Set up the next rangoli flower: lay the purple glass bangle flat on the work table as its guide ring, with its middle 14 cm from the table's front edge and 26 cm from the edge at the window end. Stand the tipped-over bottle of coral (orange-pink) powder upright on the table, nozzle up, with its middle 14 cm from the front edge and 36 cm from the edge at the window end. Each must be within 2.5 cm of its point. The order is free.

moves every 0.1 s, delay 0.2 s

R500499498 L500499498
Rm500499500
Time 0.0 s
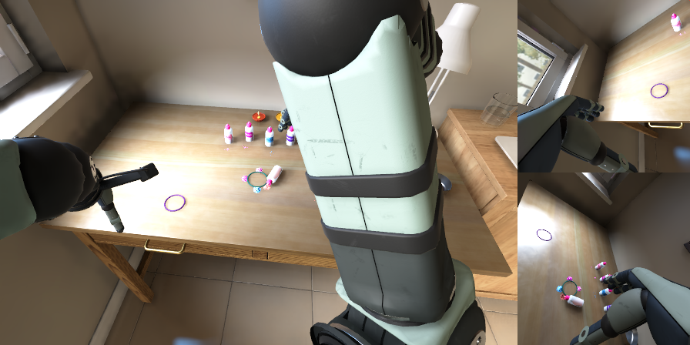C547 R521592358500600501438499578081t513490603i518589604m503590605r489590602e511513292 L434597316500600500562500422081t513510603i518411604m503411605r489410602e440514236

Ri498500500m500484499r500491501
R500499499i496500500m500463488r500464495
Ri496500500m501453468r502446473
Ri497500500m502465463r502457456 L500500499
Rr502481461
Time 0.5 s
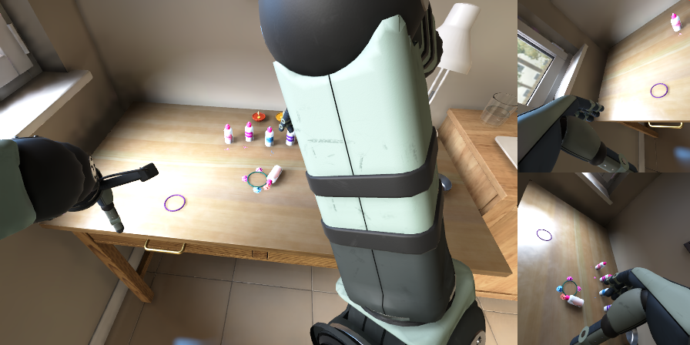C547 R521592359500600501438500578073t513490603i515589604m503562599r489565601e512513292 L434597316500600500563499422081t513510603i518411604m503411605r489410602e440514236

Rr501497479
Rm500499494
Rm500500496r500500497
R494503498t500503501i500497501m500500497
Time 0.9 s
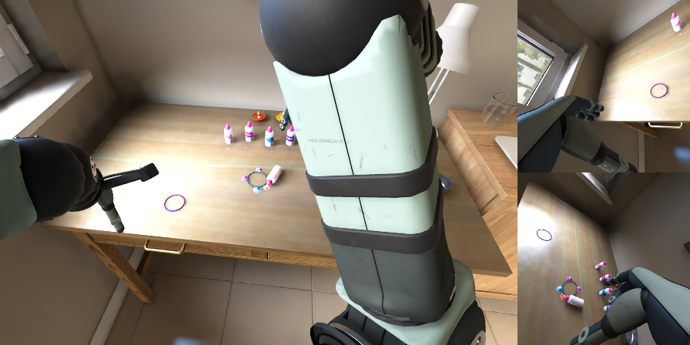C547 R521592359500600501438500578060t513489603i513589604m505537566r492534557e512513292 L434597316500600500563500422081t513510603i518411604m503411605r489410602e440514236

R484509498500499500500t500507501i500493501
R473515499500497500500t500509499i500491498
R463520499500495500500t500510494i500490493
R458524498501495500500t500511489i500491489
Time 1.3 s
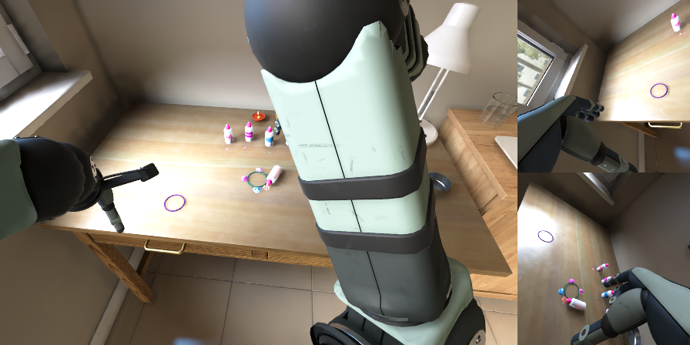C547 R516595359500600500437500577053t513494604i513583605m505537563r492534555e509514292 L434597316500600500563500422081t513510603i518411604m503411605r489410602e440514236

R456525498501495500500t500511488i500491489e479514502
R456526498500495500500t500510491i500491493e490508502
R456526498500494500500t501510496i501490497e498504504
R456525498500494501500t501510498i501490499e501503507
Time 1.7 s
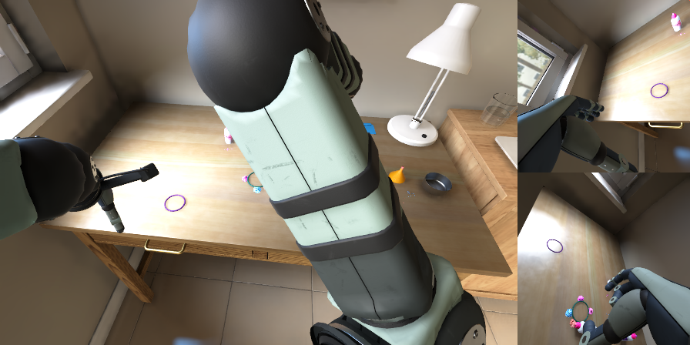C547 R498606359500600501431500572032t513509593i513570593m505536563r491534555e500520293 L434597316500600500563499422081t513510603i518411604m503411605r489410602e440514236

R456524498500495501500t500504500i500495500e501505511
R456525499501495500500i500495500e496509513
R456525499501494500500e493513514
R456525498500495500500t500501500e487519513
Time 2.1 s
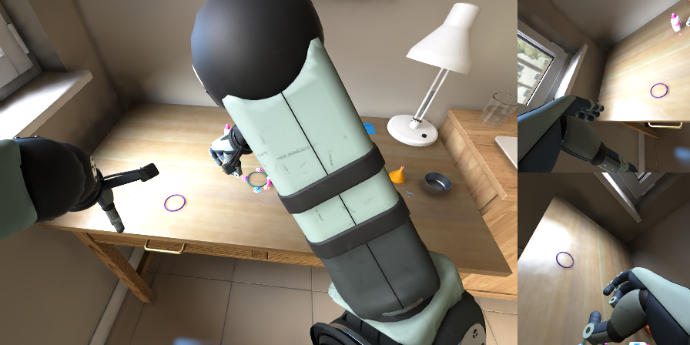C547 R478617358500600500425500566018t514518591i514560592m505536563r491534555e500521296 L434597316500600500563500422081t513510603i518411604m503411605r489410602e440514236

R456526498500495500500t501504500i500499500e487521514
R458528498501494500500e488524516
R462532499501495501500t500501499i500497499
R470536499500495501500t500504498i501493498m500500498r500500498
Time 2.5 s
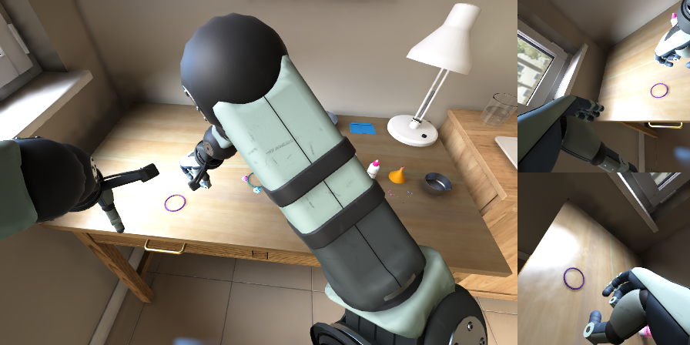C547 R459629358500600500419501559015t514519591i514557592m505536563r491534555e496529302 L434597316500600500563500422081t513510603i518411604m503411605r489410602e440514236

R479539499500495500500t500502500i500500501m500500499r501500500 L500499499
R488535499501497500500t500503499i500499499r500500499
R495526499t500500501i499503501m500500501r500500501
R499515499501499501500i500502500
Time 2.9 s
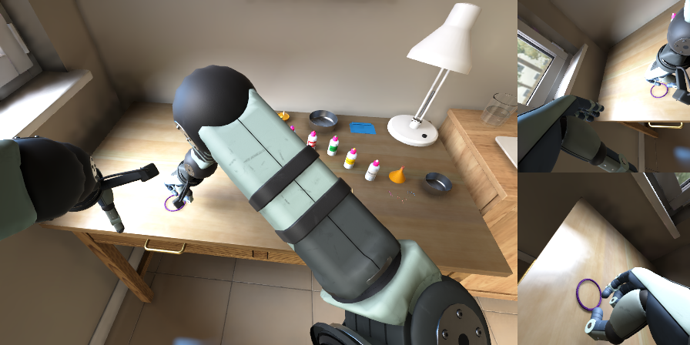C548 R447646358501600500415501553010t514523590i515554591m505536561r492534555e490542308 L434597316500600500563499422081t513510603i518411604m503411605r489410602e440514236

hold
R501500499500500500500
hold
hold
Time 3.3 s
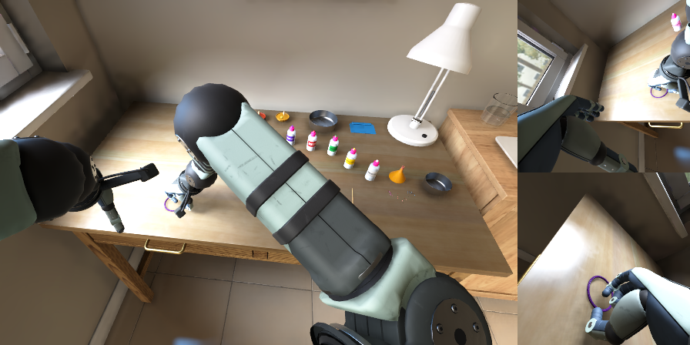C548 R446652358500600500415500552011t514523591i515557591m505536562r492534555e488548311 L434597316500600500563500422081t513510603i518411604m503411605r489410602e440514236

R501500500
R501502501
R500504501
R500505501
R501505500
R501505499
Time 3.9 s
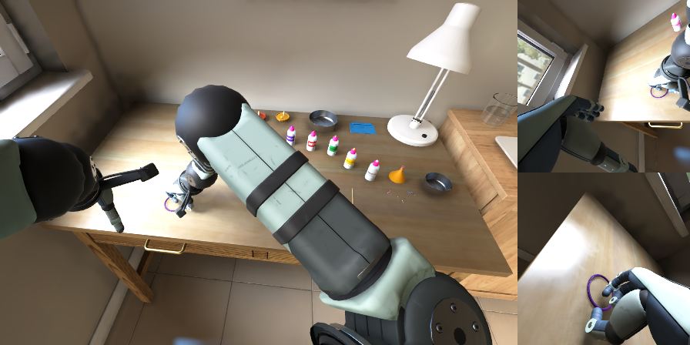C548 R446653359500600500415500552011t514523591i515557591m505536562r492534555e488549311 L434597316500600500563499422081t513510603i518411604m503411605r489410602e440514236

R500505499
R500504499
R500499499
hold
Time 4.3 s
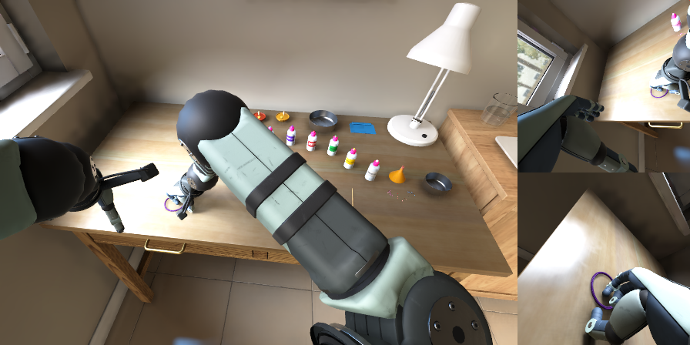C548 R446655359500600500415500552011t514523591i515556591m505536562r492534555e487551312 L434597316500600500563499422081t513510603i518411604m503411605r489410602e440514236

hold
hold
hold
Ri499501501
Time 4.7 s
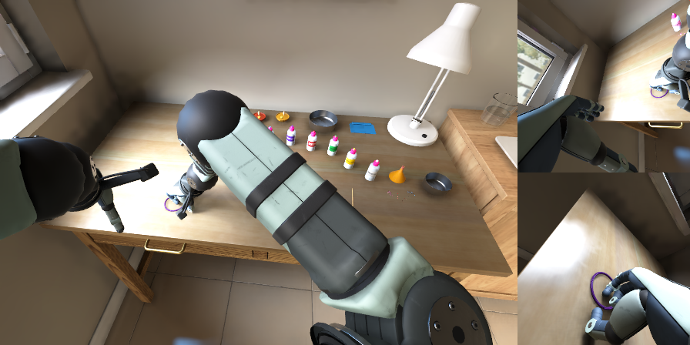C548 R446655359500600500415500552011t514523591i515556591m505536562r492534555e488551312 L434597316500600500563499422081t513510603i518411604m503411605r489410602e440514236

Rt501502500i500499501
Rt501505500i501495501
Ri501495500
R501500499i500495500
Ri500495500
Ri500495500
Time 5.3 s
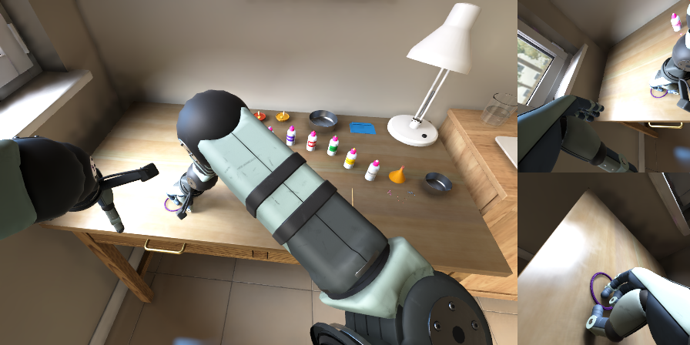C548 R446655359500600500415500552005t515527591i515552592m505536562r492534555e488551312 L434597316500600500563499422081t513510603i518411604m503411605r489410602e440514236

Rt500501500i501495500
Rt500503500i501495500
Rt500504500i501495500
Rt499504500
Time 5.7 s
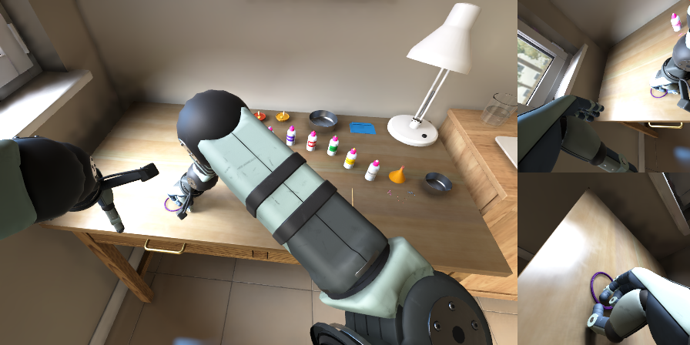C548 R446655359500600500415500552001t515528591i516547592m505536562r492534555e488551312 L434597316500600500563499422081t513510603i518411604m503411605r489410602e440514236

Rt500504500
Rt500500499
Rt500502498i500497498m500500499r500500499
Rt500503497i500496497m500500497r500500497
Rt501504498i501495497
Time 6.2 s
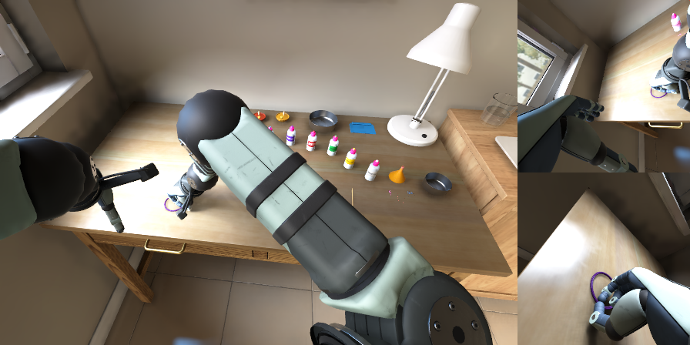C547 R446655359500600500415500552000t515531591i516544592m505536562r492534555e488551312 L434597316500600500563500422081t513510603i518411604m503411605r489410602e440514236

Ri501496498m500500497
R500498499m500500497r500500498
R500495499r500500498
R500491499
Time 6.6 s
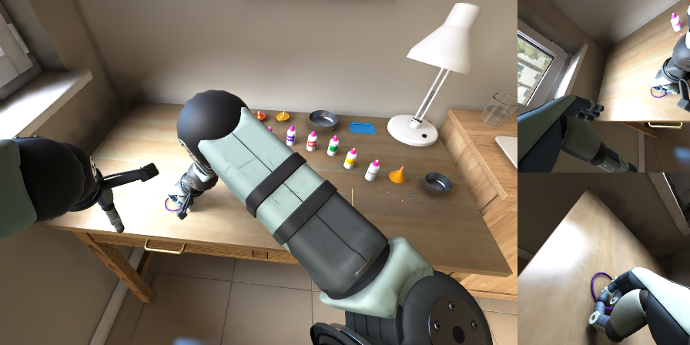C548 R446655359500600500415500552000t515531590i516543591m505536559r492534553e488551312 L434597316500600500563499422081t513510603i518411604m503411605r489410602e440514236

R500488499m500500498r500500498
R500486499
R500485499
R500486499m500501498r500501499
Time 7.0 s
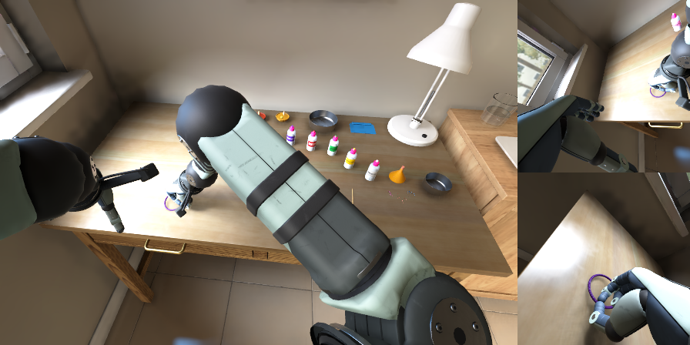C548 R446652359500600500415500552000t515531590i516543592m505536557r492534550e488549311 L434597316500600500563499422081t513510603i518411604m503411605r489410602e440514236

hold
hold
R501499499
hold
